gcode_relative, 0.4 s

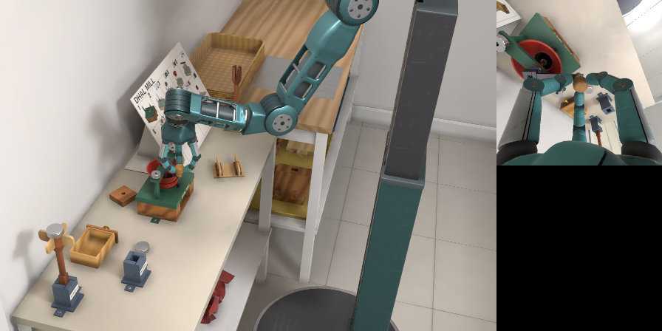R 472 141 194, -1 1 -100, -37 93 1, 27, tips 0 -21 152, 19 11 152, -19 11 152. Base. Camera -31 1494 1229, 18 -79 -58, -97 -25 4

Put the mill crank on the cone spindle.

G91 G1 X-18.2 Y-44.7 Z0.3 A-0.1 B-0.1 C1.3 S26.3
